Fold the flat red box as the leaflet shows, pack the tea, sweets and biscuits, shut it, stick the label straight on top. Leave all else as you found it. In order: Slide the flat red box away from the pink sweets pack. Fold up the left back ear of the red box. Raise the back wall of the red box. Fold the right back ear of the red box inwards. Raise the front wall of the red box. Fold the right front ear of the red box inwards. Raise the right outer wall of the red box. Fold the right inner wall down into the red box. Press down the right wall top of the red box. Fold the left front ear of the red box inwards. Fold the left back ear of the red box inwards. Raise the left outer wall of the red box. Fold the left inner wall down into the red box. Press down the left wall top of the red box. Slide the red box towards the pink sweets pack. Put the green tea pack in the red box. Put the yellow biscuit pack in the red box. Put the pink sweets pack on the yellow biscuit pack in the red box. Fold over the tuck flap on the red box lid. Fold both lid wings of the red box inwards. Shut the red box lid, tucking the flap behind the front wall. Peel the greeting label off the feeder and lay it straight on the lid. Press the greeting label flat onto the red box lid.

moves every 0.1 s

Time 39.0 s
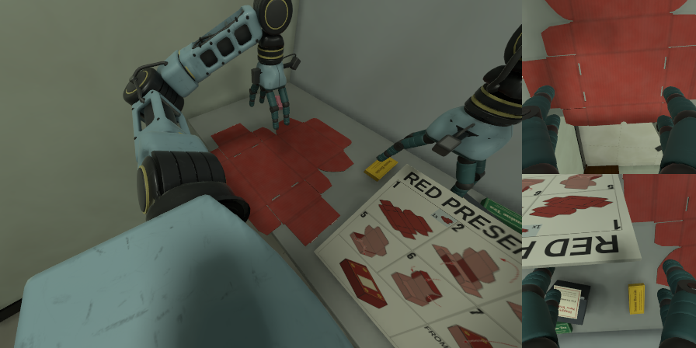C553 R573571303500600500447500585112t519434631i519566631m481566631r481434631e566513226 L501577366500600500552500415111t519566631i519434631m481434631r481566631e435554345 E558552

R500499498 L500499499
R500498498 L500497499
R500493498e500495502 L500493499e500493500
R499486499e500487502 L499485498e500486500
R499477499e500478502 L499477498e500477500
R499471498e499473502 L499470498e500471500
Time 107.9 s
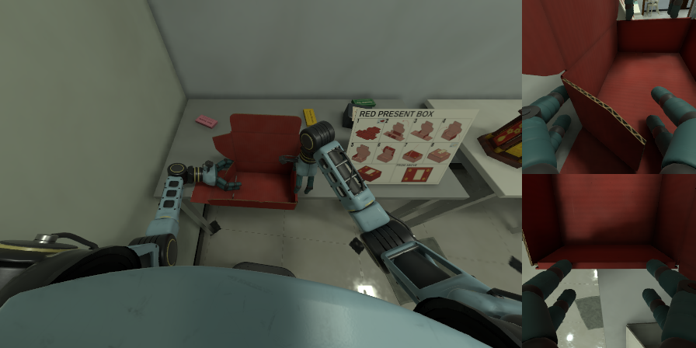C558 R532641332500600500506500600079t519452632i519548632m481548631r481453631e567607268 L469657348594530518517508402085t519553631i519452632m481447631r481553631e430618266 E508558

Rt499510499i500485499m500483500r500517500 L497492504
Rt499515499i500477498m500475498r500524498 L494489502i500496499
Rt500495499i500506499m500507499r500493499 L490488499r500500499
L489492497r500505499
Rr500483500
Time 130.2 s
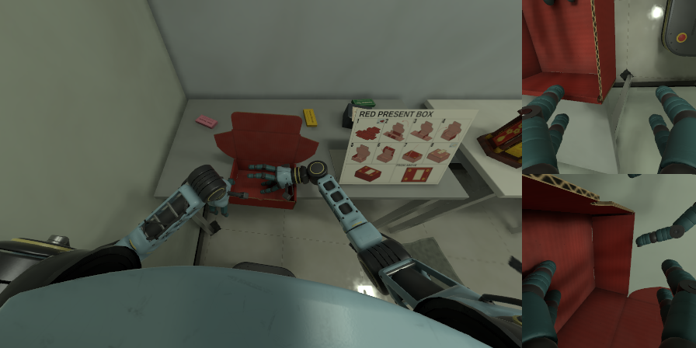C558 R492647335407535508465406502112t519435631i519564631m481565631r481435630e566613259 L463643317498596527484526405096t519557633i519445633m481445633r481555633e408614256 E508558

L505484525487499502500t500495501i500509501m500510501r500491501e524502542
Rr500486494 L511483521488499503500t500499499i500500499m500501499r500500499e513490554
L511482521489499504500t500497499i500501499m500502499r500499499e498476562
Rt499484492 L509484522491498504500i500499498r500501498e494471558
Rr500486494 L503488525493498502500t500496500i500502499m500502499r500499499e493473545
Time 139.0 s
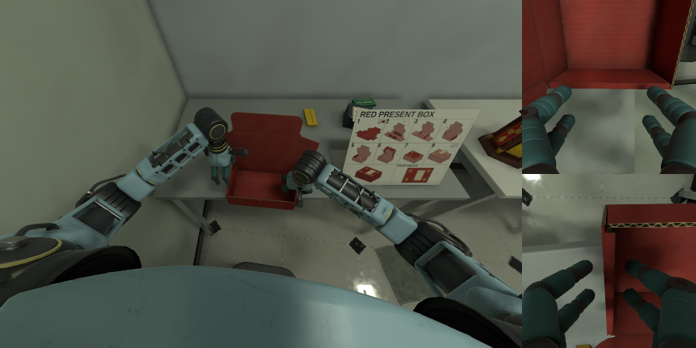C558 R527649327502597524401500511033t519475631i519525631m481525631r481475631e584602265 L463637338500600500490500401080t519548631i519452631m481452631r481548631e408598288 E508558

hold
Rt500506499i500495500
Rt500506499i500496500m500495500r500505500
Rt500505500i500496500m500496500r500504500
Rt500504500i500496500m500496500r500504500
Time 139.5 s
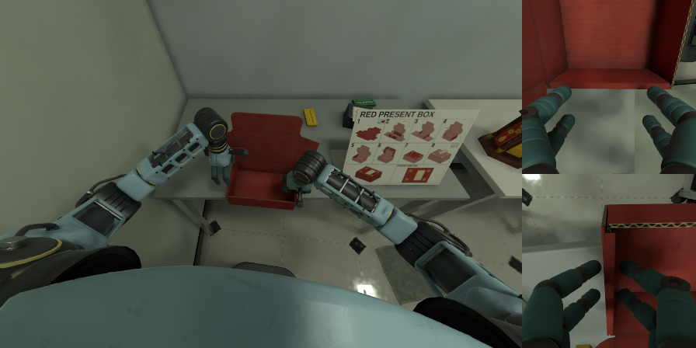C558 R528649327502597524401500511017t519485631i519519631m481518631r481482631e585602265 L463637338500600500490500401080t519548631i519452631m481452631r481548631e408598288 E508558

Rt500504500i500496500m500496500r500504500
Rt500505500i500496500m500496500r500504500
Ri500496500m500496500r500504500
Rt500504500i500496500m500496500r500504500
Rt500499500i500496500m500498500r500504500
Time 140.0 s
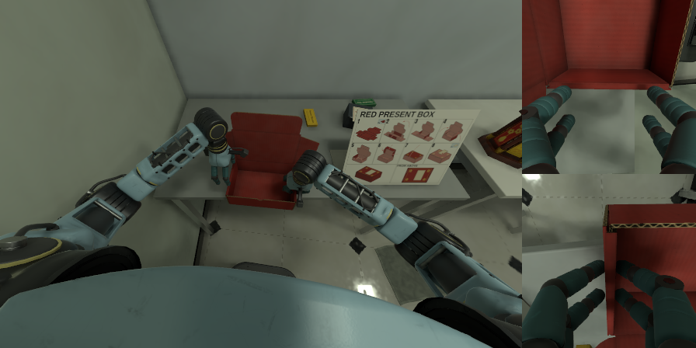C558 R528649327502597524401500511008t519490631i519514631m481513631r481487631e585602265 L463637338500600500490500401080t519548631i519452631m481452631r481548631e408598288 E508558

Ri500501500m500501500r500504500
Ri500501500m500501500r500504500
Rt500504499i500494498m500494498r500505498
Rt500511496i500484494m500484494r500513494
Rt500515493i500477489m500476489r500520489
Rt500515493i500477488m500476488r500522488
hold
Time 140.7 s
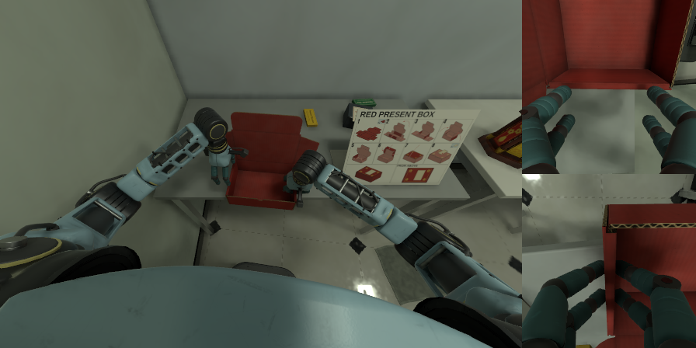C558 R528649327502597524401500511004t519491630i519511631m481511631r481491631e584602265 L463637338500600500490500401080t519548631i519452631m481452631r481548631e408598287 E508558

R500500500m500478488
R495500507500499500500t500514493
R489499515500498500500
R483499522500497500500
R481499525500497500500
R480499525501497500500
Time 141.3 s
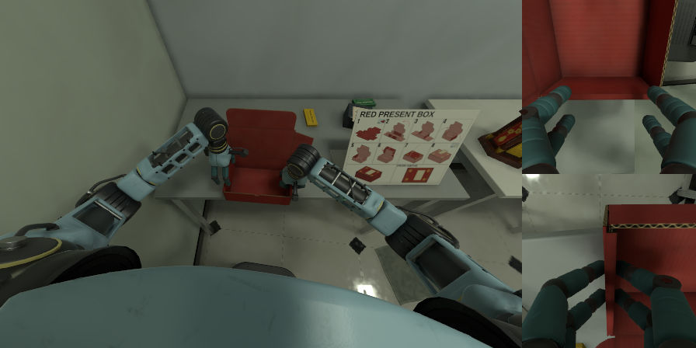C558 R523649334502597524400500508004t519491630i519511630m481511631r481491631e579601270 L463637338500600500490500401080t519548631i519452631m481452631r481548631e408598288 E508558

R481499525501497500500
R481499525501497500500
R481499525500496500500
R481499525
R482499524501497500500
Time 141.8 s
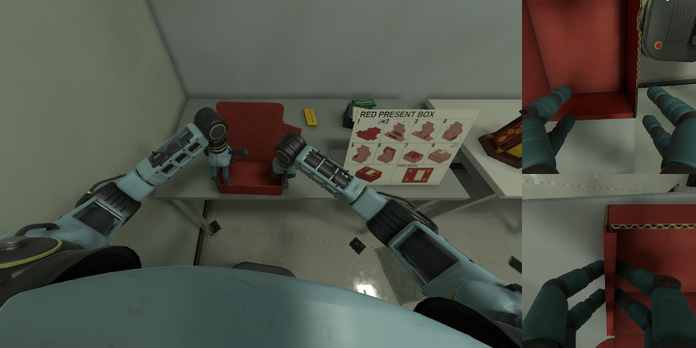C558 R516649343501597524400500504004t519491630i519511630m481511631r481491631e569598277 L463637338500600500490500401080t519548631i519452631m481452631r481548631e408598288 E508558

R487499517501498500500
Rt500511495i500483492m500483492r500517491
Rt500504499i500494498m500494498r500506498
Rt500499500i500501500m500501500r500499500
Rt500497500i500503500m500503500r500497500
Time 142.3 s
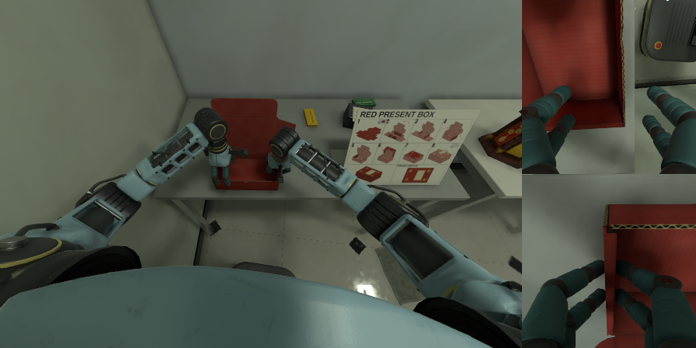C558 R512649349501597525400500502007t519490631i519513631m481513631r481489631e565597280 L463637338500600500490500401080t519548631i519452631m481452631r481548631e408598287 E508558

Rt500495500i500505500m500505500r500495500
Rt500489500i500510500m500510500r500489500
Rt500491500i500507500m500507500r500491500
Ri500504500m500504500 L501499499
hold
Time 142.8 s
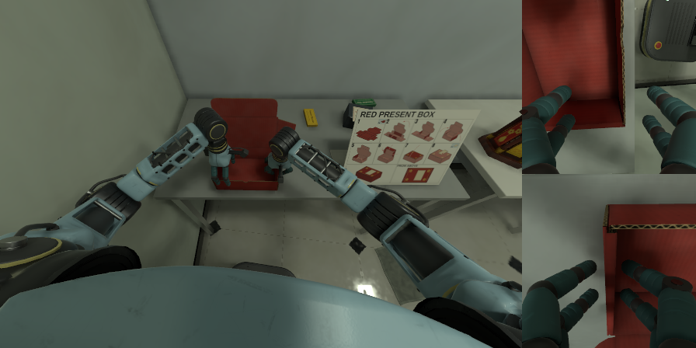C558 R512649349501597525400500502026t519479631i519521631m481521631r481479631e565597280 L463637338500600500490500401080t519548631i519452631m481452631r481548631e408598287 E508558

hold
R500498499t500499500i500501500m500501500r500499500
R500492499
R500483499t500498500i500502500m500502500r500498500 L501498499501501500500t500499500i500501500m500501500r500498500
R501473499 L505490500504507498500i500500499m500501500r500500501
R502467500500500501500t500497500i500503500m500503500r500497500 L509480500507513497500m500501500r500501500
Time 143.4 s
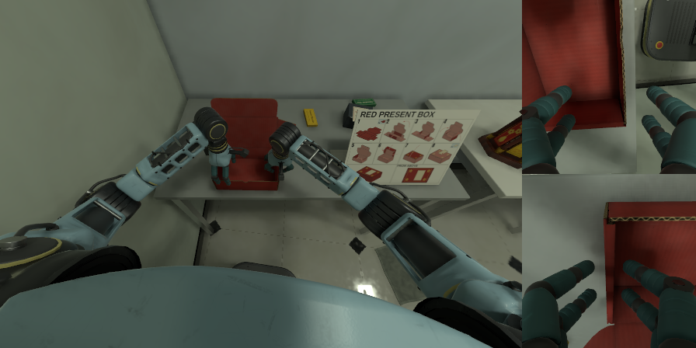C558 R512645349501597525400500502029t519477631i519523631m481522631r481478631e566596280 L463636338500600501488501401079t519548631i519452631m481452631r481547631e408598287 E508558

R508467500500502502500 L512471501509518495500m500500499r500501500
R516470500501504503500t500496500i500504500m500504500r500496500 L514466500510520495500m500499500
R525472501502506504500 L515464500511520495500m500499500
R531472501502507505500t500495500i500505500m500505500r500495500 L516463499511521495500m500500501r500499500
R535471501502508506500 L516462498511521495500i500501501m500501500
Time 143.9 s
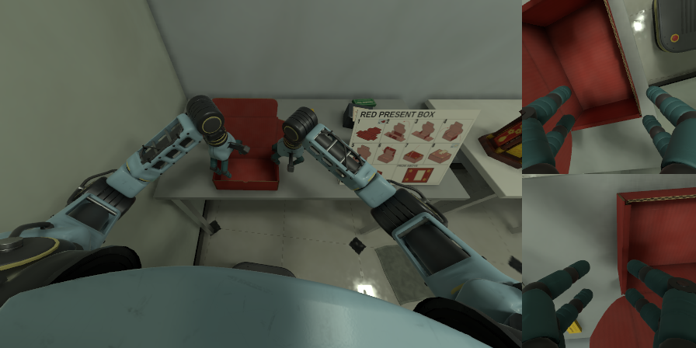C558 R520631349497596527400495508040t519471631i519528631m481528631r481472631e572594280 L470622339510598515460518410079t519548631i519452631m481452631r481548631e406595289 E508558

R536471501502509506500t500495500i500505500m500506500r500494500 L516460498511521495500
R537471501503509506500i500504500m500504500r500496500 L516459498511520494500
R537470501503509506500t500495500i500506500m500506500r500494500 L517458498511520494500t500499500i500502500m500501500r500499500
R537470500504508505500m500504500r500496500 L518456498511520495500i500500499e499486512
R537470499504508505500t500495500i500506500m500506500r500494500 L519454499512521495500i500500499e497479515
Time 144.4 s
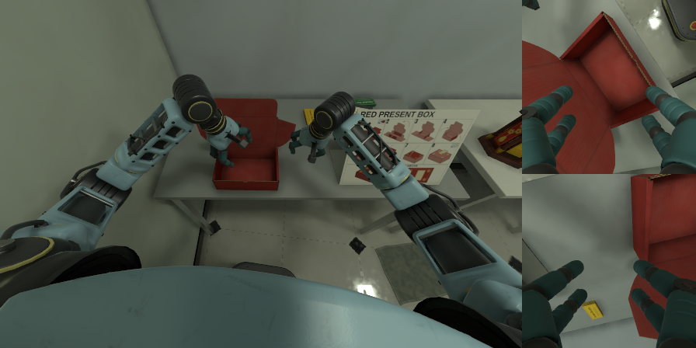C558 R535619350493595531403486520053t519465631i519535631m481534631r481466631e583592276 L477605339523594525439534429077t519547631i519453631m481453631r481547631e405591292 E508558

R536470497504509504500i500504500m500504500r500496500 L519452499512521495500i500499500e499477516
R536470496505509504500t500495500i500505500m500505500r500495500 L520451499511521494500e503480516
R535471495505509504500i500504500m500504500r500496500 L520452499511519495500
R535472495506510504500t500495500i500506500m500506500r500494500 L519456499510518495500
R534473494506510504500i500504500r500496500 L514469499507512496500
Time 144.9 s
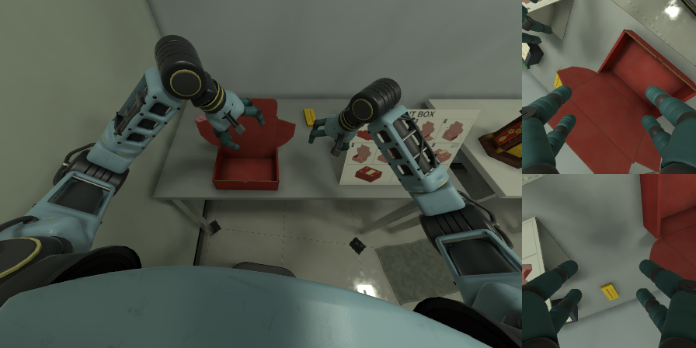C558 R548608349491592538407479529065t519459631i519540631m481540631r481460631e592590271 L484587339536588531426547452078t519547631i519452631m481453631r481547631e406583299 E508558

R533474493507510504500t500495500i500505500m500505500r500495500
R531474492507510504500i500504500m500504500r500496500 L502494499
R530474492507511504500t500495500i500505500m500505500r500494500
R530474492507511504500i500504500r500496500
R529475492507511504500
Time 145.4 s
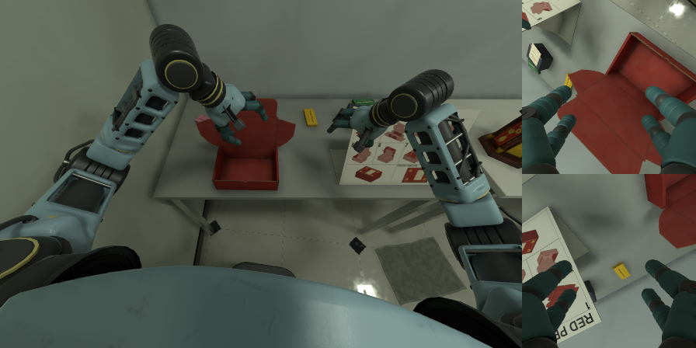C558 R562597346493587549414469541079t519452631i519547631m481547631r481453631e600589264 L486583339540586531425550458078t519547631i519452631m481453631r481547631e407582300 E508558

R521482494505508503500
R511490496503505501500
hold
hold
hold
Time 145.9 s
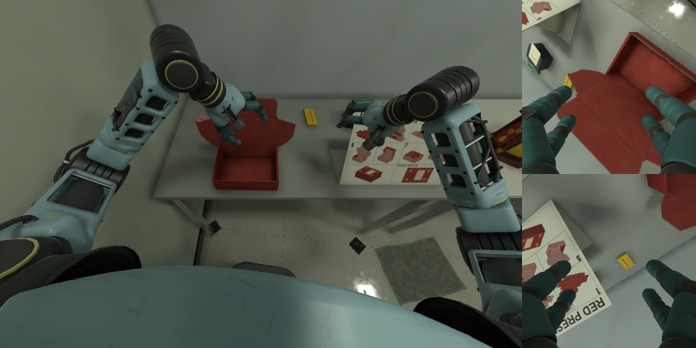C558 R566593346494585553417466545080t519452631i519548631m481548631r481452631e603588261 L486583339540586531425550458078t519547631i519452631m481453631r481547631e407582300 E508558

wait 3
R499499499
hold
hold
R500497499 L500497499
R500490499e501490500 L500491499e501491501
R500481499e501481500 L500481499e501482501
R500472499e501473501 L500472499e501473501
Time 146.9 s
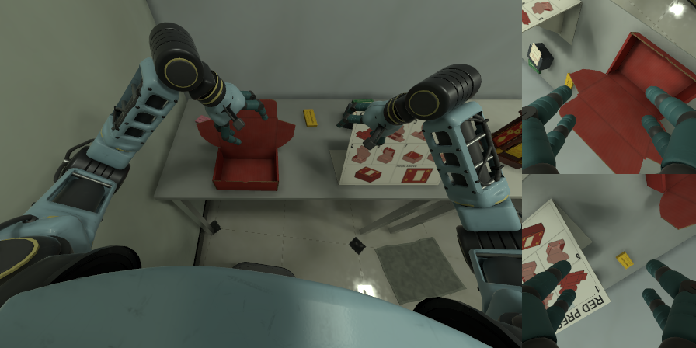C558 R566592345494585553417466545080t519452631i519548631m481548631r481452631e603587262 L486583339540586531425550458078t519547631i519452631m481453631r481547631e407581300 E508558

R499467498e500470502 L499467498e502470502
R499467498e499471502 L499467498e501470502
R499470499e499472501 L499470499e501471501
R500476499e500474498 L500476499e499474498
Re500481498 L500485499e499482498
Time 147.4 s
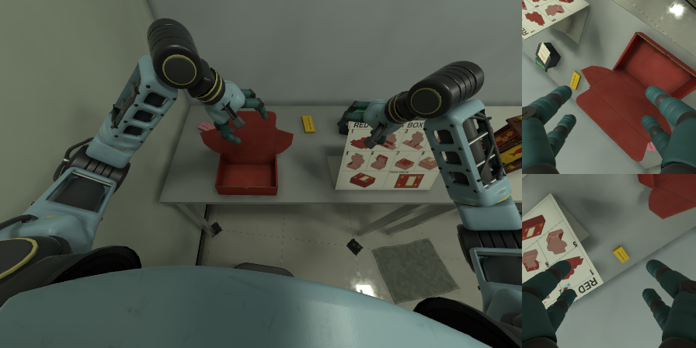C558 R566591345494585553417466545080t519452631i519548631m481548631r481452631e603586262 L486581339540586531425550458078t519547631i519452631m481453631r481547631e407580301 E508558

hold
hold
hold
hold
B502497501
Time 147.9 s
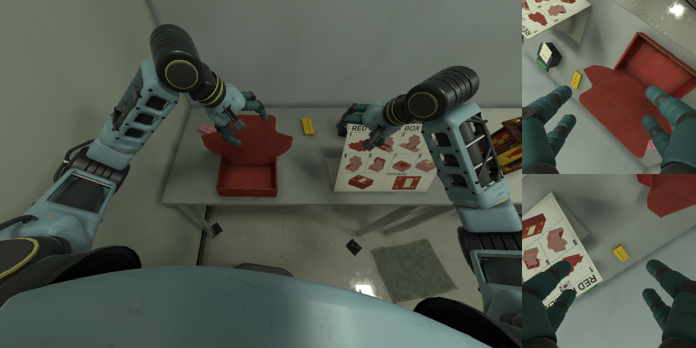C558 R566593345494585553417466545080t519452631i519548631m481548631r481452631e603587261 L486583339540586531425550458078t519547631i519452631m481453631r481547631e407582300 E508558

B506492504
B511486508
B515480511
B519474514
R502500500 B524468517
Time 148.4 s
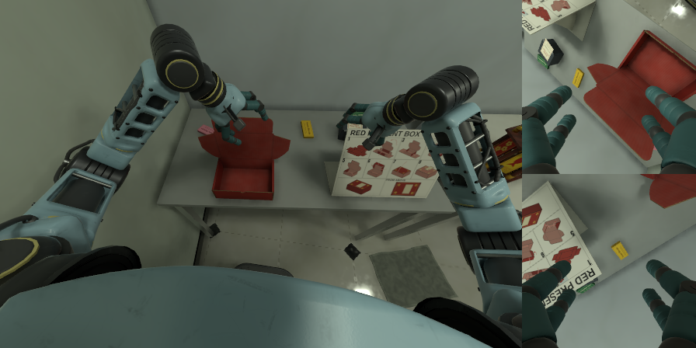C558 R566593346495585553417467545080t519452631i519548631m481548631r481452631e604587262 L486583340540586531425550458078t519547631i519452631m481453631r481547631e408582301 E508558

B528463520
B532459522
B535455524
B539451526
B541447528
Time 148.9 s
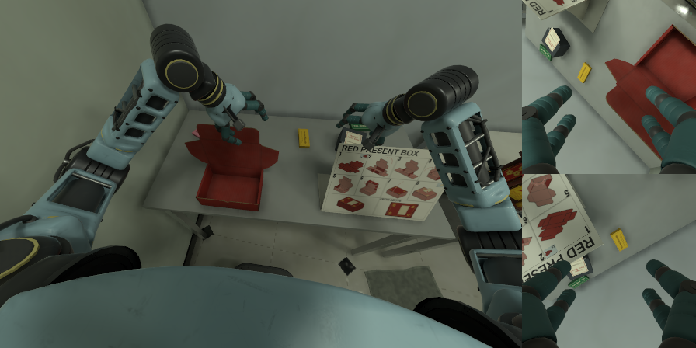C558 R566593346494585553417467545080t519452631i519548631m481548631r481452631e606587265 L486583339540586531425550458078t519547631i519452631m481453631r481547631e410582301 E508558

B543444530
B545442531
B546441532
B547441532
B547440533
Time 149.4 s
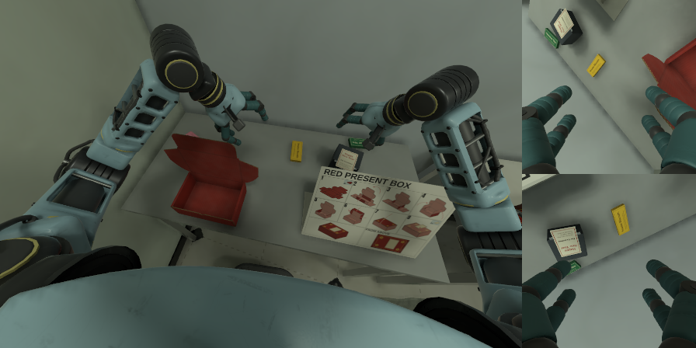C558 R566593346494585553417466545080t519452631i519548631m481548631r481452631e602587262 L486583339540586531425550458078t519547631i519452631m481453631r481547631e407582300 E508558

B547440532
B546441532
B544444531
B542446530
B540448528
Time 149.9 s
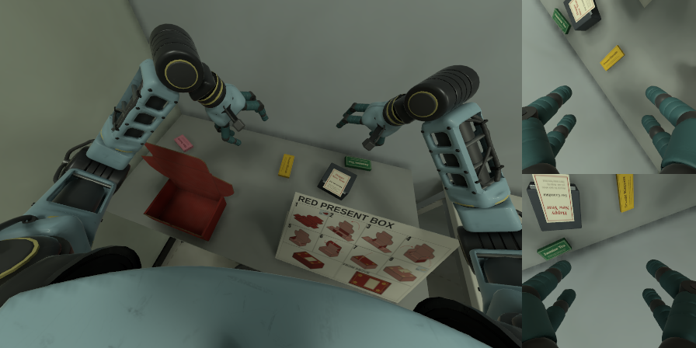C558 R565593345494585553417466545080t519452631i519548631m481548631r481452631e605587264 L486583339540586531425550458078t519547631i519452631m481453631r481547631e408582301 E508558

B538451526
B535456524
B531460521
B527465518
B523470516
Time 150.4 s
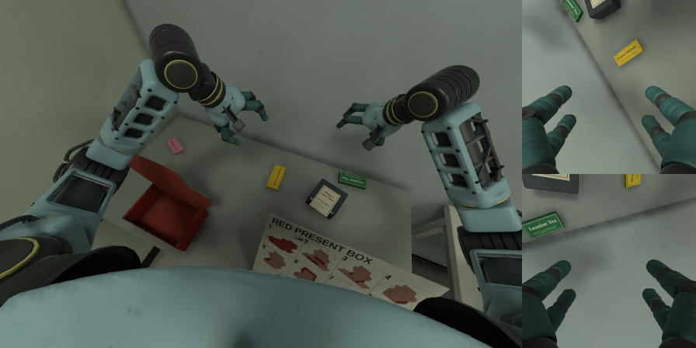C558 R565593345494585553417466545080t519452631i519548631m481548631r481452631e604587263 L486583339540586531425550458078t519547631i519452631m481453631r481547631e408581300 E508558

B518476513
B513481510
B509487507
hold
hold
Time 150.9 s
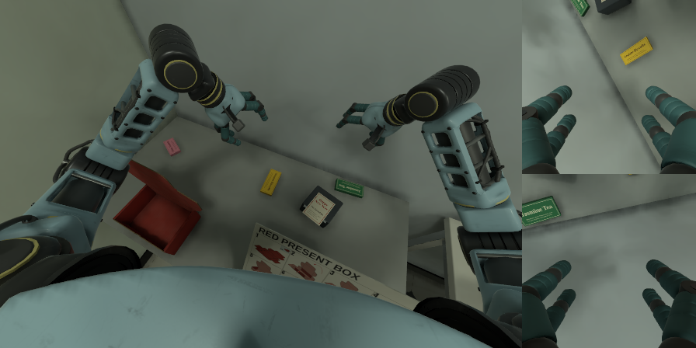C558 R565593345494585553417466545080t519452631i519548631m481548631r481452631e602587261 L486583339540586531425550458078t519547631i519452631m481453631r481547631e406581300 E508558

hold
hold
hold
hold
hold
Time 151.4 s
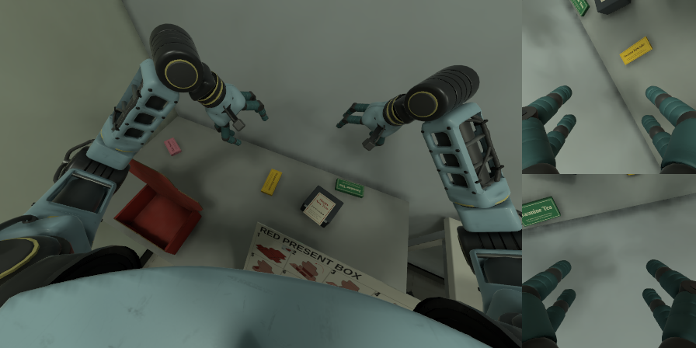C558 R566593346494585553417466545080t519452631i519548631m481548631r481452631e603587262 L486583339540586531425550458078t519547631i519452631m481453631r481547631e407582300 E508558

hold
hold
R506512499498506501500 L505512503499504505500
R514527500495511502500 L512526508498509509500
R522542501492518502500 L518540513496514513500
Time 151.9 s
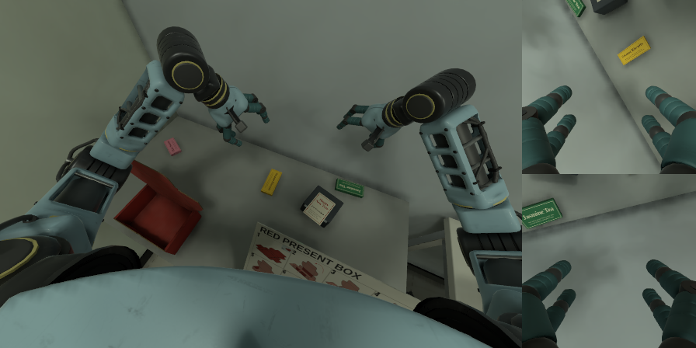C558 R567596346496586551420467550080t519452631i519548631m481548631r481452631e603588261 L488586340538588529421547460078t519547631i519452631m481453631r481547631e409582301 E508558

R526550501491521503500 L521549515496517515500
R525554501491523503500 L522555515496519515500
R523555499491524503500t500501500i500499500m500499500r500501500 L522560513497520515500i500501500
R520555498491524503500 L522563511497520514500
R519553498491525503500 L523565509498521513500
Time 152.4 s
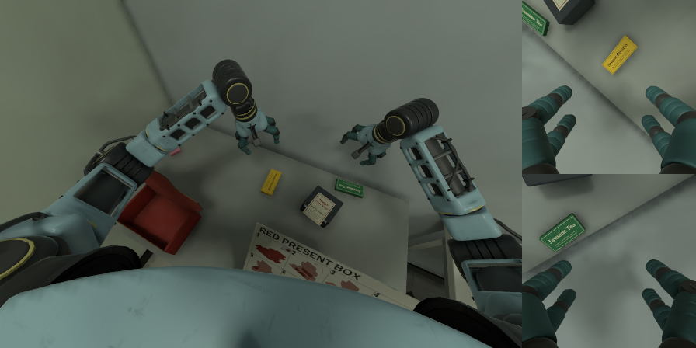C558 R577618346506592539441472576079t519452631i519547631m481547631r481453631e601593257 L496608346524596515406527480078t519547631i519453631m481453631r481547631e419583304 E508558

R518550497491524503500 L522566508498521512500
R518548496491524503500 L521566507499522512500
R517546494492524503500 L518567506499522511500
R516544493492525503500 L514568504501523510500t500499500i500502500m500502500r500499500
R515542492493525503500 L510569502503523509500i500501500m500501500
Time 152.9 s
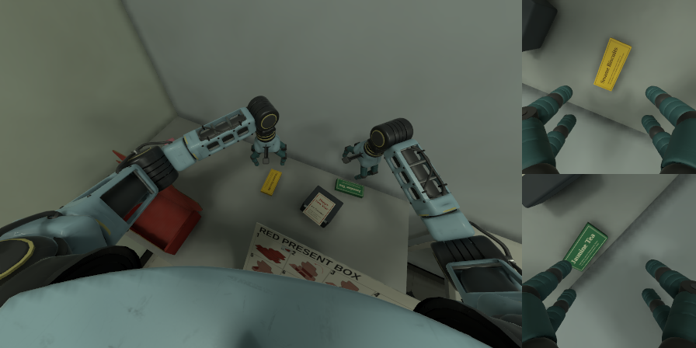C558 R585638344512596524472480594078t519453631i519547631m481547631r481453631e596598257 L504636349511599507401510509077t519547631i519453631m481453631r481547631e432587305 E508558

R514540492493525503500t500502500r500501500 L507569500505523507500
R513537492493525503500t500501500i500499500m500499500 L506565499504523506500
R512534493493525503500 L506557498503521505500
R512531495493525503500 L505539498502515503500
R512529498493524503500
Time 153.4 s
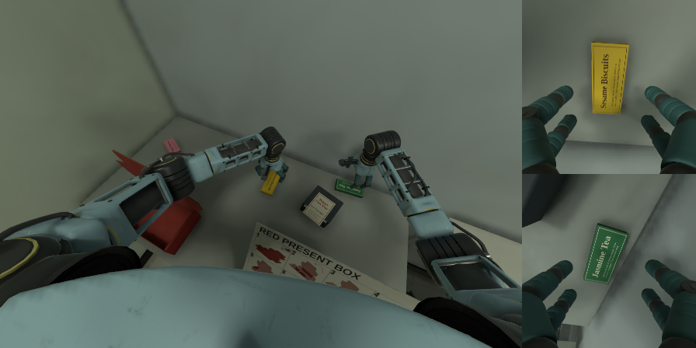C558 R590652342514598511504489599077t519454631i519547631m481547631r481453631e591601260 L507659349505600509407501537076t519546631i519454631m481454631r481546631e442591302 E508558

R513526500492524503500
R512523501492523503500
R508515501494516503500
hold
hold
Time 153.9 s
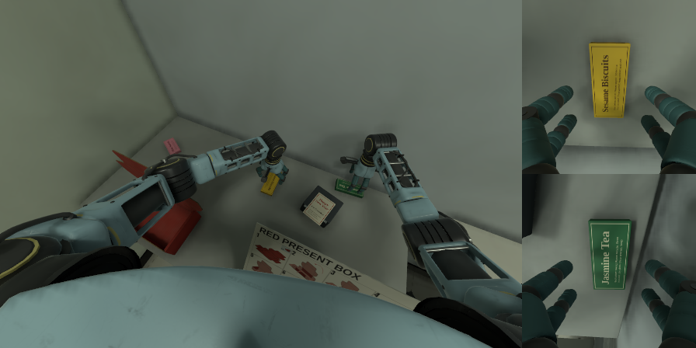C558 R595662342510599496534500594077t519454631i519547631m481546631r481453631e586599267 L507662349505599509409500541076t519546631i519454631m481454631r481546631e443592301 E508558

hold
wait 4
L498500499
R499499499
hold
hold
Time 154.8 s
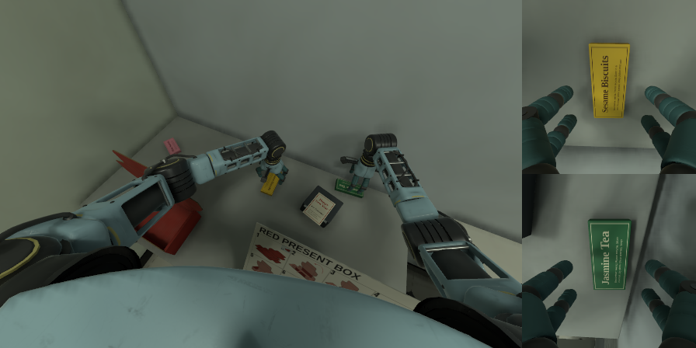C558 R595662342509599496535500594077t519454631i519547631m481546631r481453631e585599267 L507662349505599509409500541076t519546631i519454631m481454631r481546631e442592301 E508558

R500512499 L499513500
R500525499 L500525501
R500532498500501499500 L500532501
R500530499 L500530500
R499526499 L500526499
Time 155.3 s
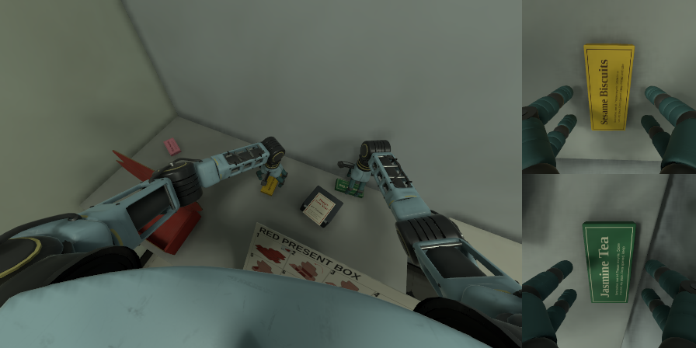C558 R595671342510599496535501594077t519454631i519547631m481546631r481453631e583599269 L507671350505599509409500541076t519546631i519454631m481454631r481546631e447593300 E508558

R499522499 L499523499
R499515498 L499515499
hold
hold
Rt500506500i500495500m500496500r500505500 Lt500495500i500505500m500505500r500495500
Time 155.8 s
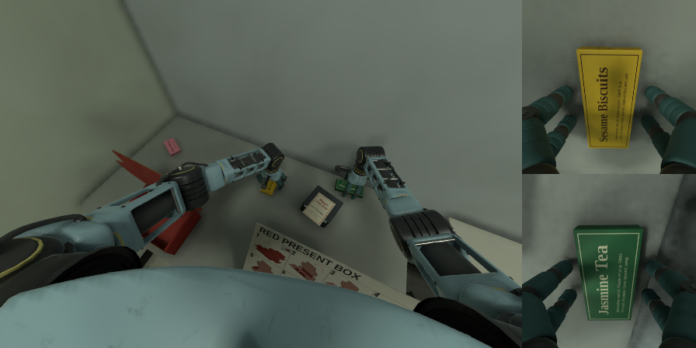C558 R596677342510599496535500594077t519454631i519547631m481546631r481453631e580599271 L507677350505599509409500541076t519546631i519454631m481454631r481546631e450594298 E508558

hold
Rt500506500m500496500r500505500 Lt500495500i500505500m500505500r500495500
Rt500505500i500495500m500495500r500505500 Lt500495500i500505500m500505500r500495500
Rt500505500i500495500m500495500r500505500 Lt500495500i500505500m500505500r500495500
Rt500505500i500495500m500495500r500505500 Lt500495500i500505500m500505500r500495500
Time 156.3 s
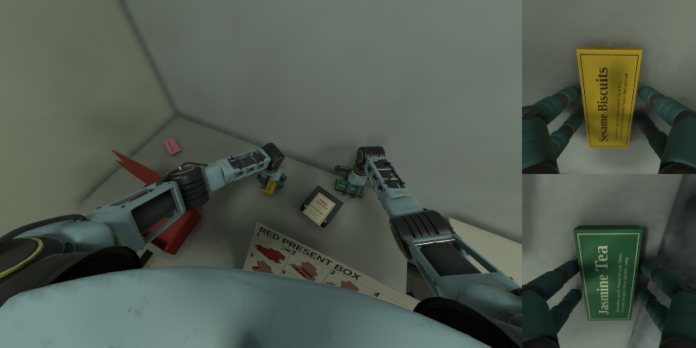C558 R596677342510599496535500594062t519462631i519541631m481540631r481460631e580599271 L507677350505599509409500541061t519539631i519461631m481461631r481540631e450594298 E508558

Rt500505500i500495500m500495500r500505500 Lt500495500i500505500m500505500r500495500
Rt500505500i500495500m500495500r500505500 Lt500495500i500505500m500505500r500495500
Rt500505500i500495500m500495500r500505500 Lt500495500i500505500m500505500r500495500
Rt500499500i500499500m500500499r500505500 Lt500498500i500505500m500505500r500495500
Rt500502500i500496500m500496500r500503500 L499500499i500502500m500502500r500498500
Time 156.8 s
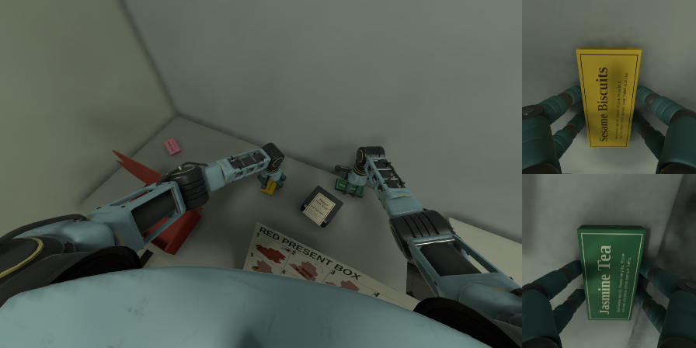C558 R596677342510599496535500594055t519466631i519538631m481537631r481466631e580599271 L507677350504599509409500541052t519534631i519466631m481466631r481534631e450594298 E508558

Rt500506499i500491499m500490499r500508499 Lt500496499i500507499m500507499r500494499
Rt500510499i500485498m500485498r500513498 Lt500492499i500512498m500512498r500488498
Lt500490498i500514497m500514497r500486497
R499498499m500486498r500513498 L499498499
R499491499 L499492499i500513498
R499483499 L499483499
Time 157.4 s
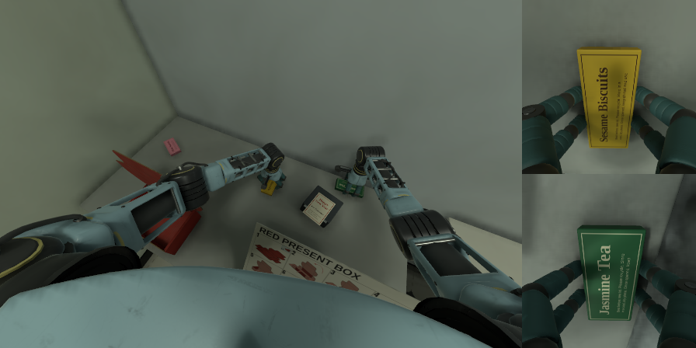C558 R596677342510599496535500594052t519468631i519536631m481535631r481467631e580599271 L507677350505599509409500541048t519532630i519467631m481468631r481532631e450594298 E508558

R499473498 L499474499
R499469498 L499469498
R499475498 L498475498
R499485499
hold
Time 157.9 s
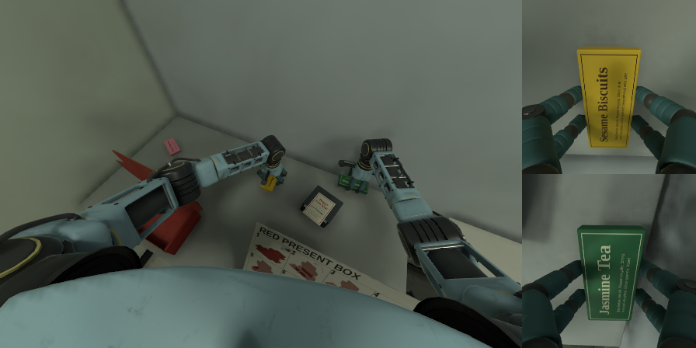C558 R596668342510599496535500594052t519468631i519536631m481535631r481467631e584599268 L507668350505599510409500541048t519532630i519467631m481468631r481532631e445593300 E508558

hold
hold
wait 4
R498498499
hold
hold
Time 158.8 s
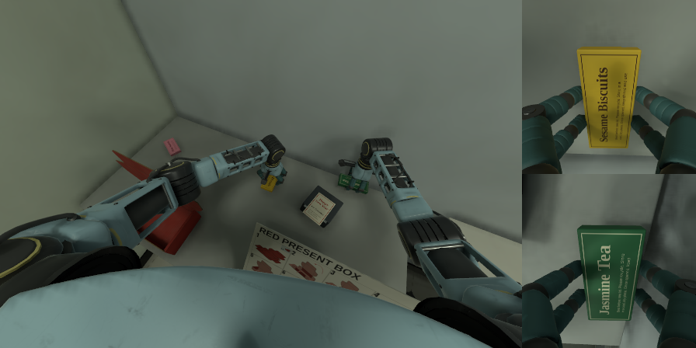C558 R595667342510599496535500594052t519468631i519536631m481535631r481467631e584599268 L507667350505599509409500541048t519532630i519467631m481468631r481532631e445593300 E508558

hold
R496488499502493499500 L498483498499497501500e497493506
R493478499503486497500 L496466497498494502500e492488509
R491468498505481495500 L492447497498491503500
R490465498505479494500 L489437496497490502500
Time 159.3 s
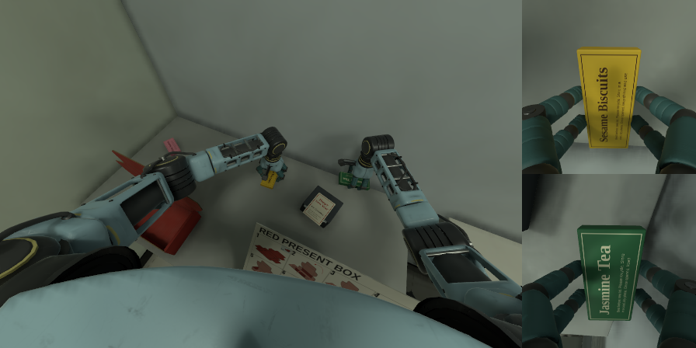C558 R594661342514599502521496598052t519468631i519536631m481535631r481467631e586600265 L506657349502600508406499535048t519532630i519467631m481468631r481532631e442590302 E508558

R489464498505478493500 L486430496497489501500
R488463500505478494500 L484428496497489498500
R488463500504478494500 L482427495499488496500
R488462501504478494500 L482427493500487493500
R488460500504477494500 L481427490502486490500
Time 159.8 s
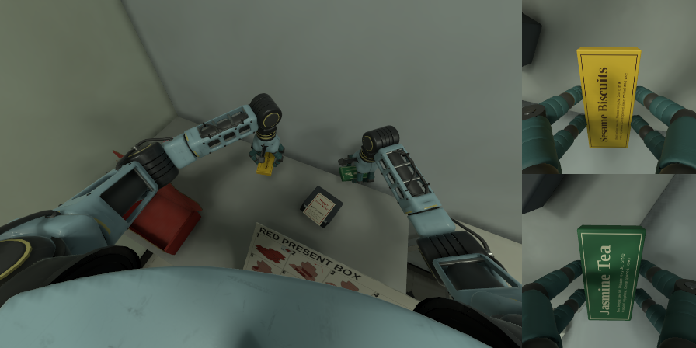C558 R589646342520597514490488599052t519468631i519536631m481535631r481467631e592599260 L500628347506600507402504519048t519532630i519467631m481468631r481532631e432584306 E508558

R488459501505477494500 L480428487504485488500
R488458500505478494500 L479429484505485487500
R487457501505478494500 L477431482506484486500e464490496
R488456500505478493500 L474433479507485485500e462491493
R487455500505478493500 L472434477508485484500e457484492
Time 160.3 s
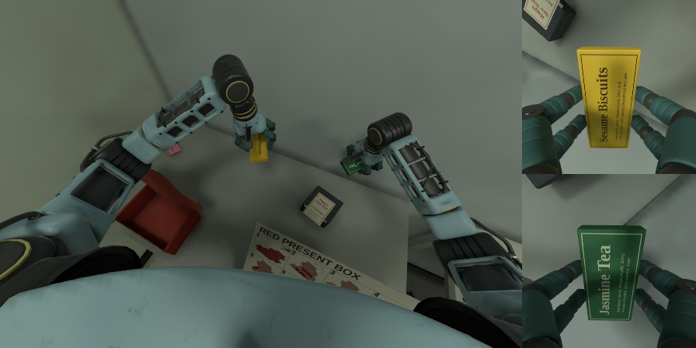C558 R585629344523594527458484589052t519468631i519536631m481535631r481467631e597596258 L492600342523596519403523500048t519532630i519467631m481468631r481532631e417581305 E508558

R486455498505478493500 L470435475509485483500e455480489
R485454497505478494500 L470437475509485483500e457479487
R485453496505478494500 L472440477508486485500
R485453495505478494500 L475446482507488488500
R485454494506479494500 L483463488505492492500
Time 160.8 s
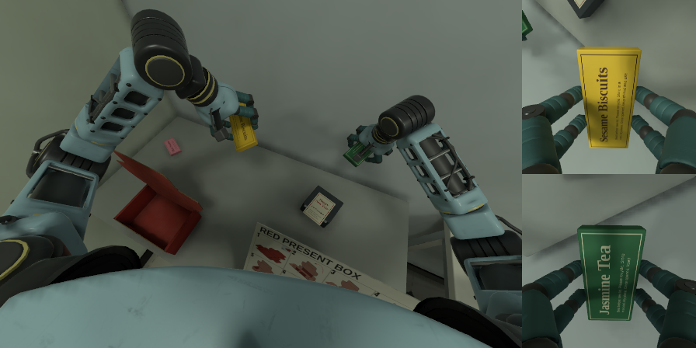C558 R579610343520589541431483571052t519468631i519536631m481535631r481467631e602591259 L482576334536586535411544485048t519532630i519467631m481468631r481532631e402574301 E508558

R486458494505481494500 L491480494
R490470495504487496500
R494483497 L499497499500499500500
hold
hold
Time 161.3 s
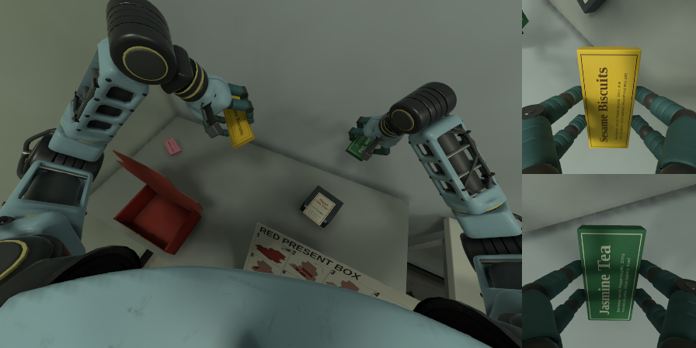C558 R576600342518586547421484559052t519468631i519536631m481535631r481467631e604588259 L480573333537585538413546484048t519532630i519467631m481468631r481532631e400572300 E508558

hold
hold
hold
hold
R501500499
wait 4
B499502500
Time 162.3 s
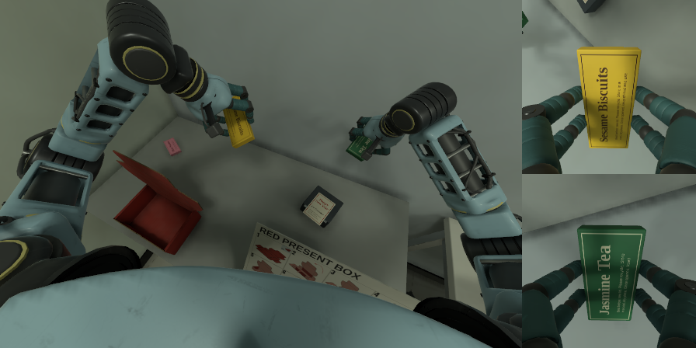C558 R576601342518586547421484559052t519468631i519536631m481535631r481467631e604588259 L480573333537585538413546484048t519532630i519467631m481468631r481532631e400572300 E508558

B497508499
B493516497
B489525495
B485533494
B482541493
